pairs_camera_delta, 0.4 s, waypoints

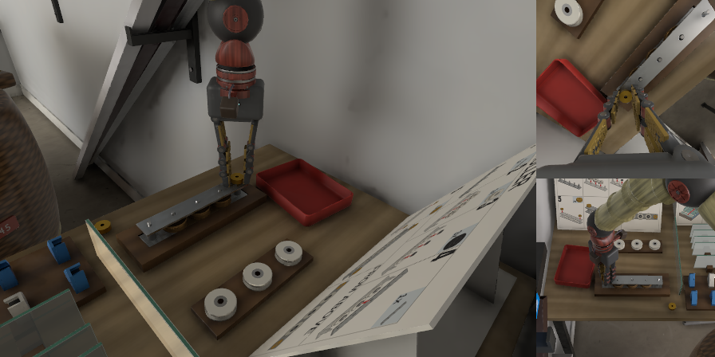R -60 -11 641, -5 83 56, -100 -4 -2, 24. Camera 418, 5 -83 -56

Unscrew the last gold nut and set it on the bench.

position x=+0 y=-1 z=+1 rotation rx=+2.6 ry=-42.4 rz=-28.3 grip=-10
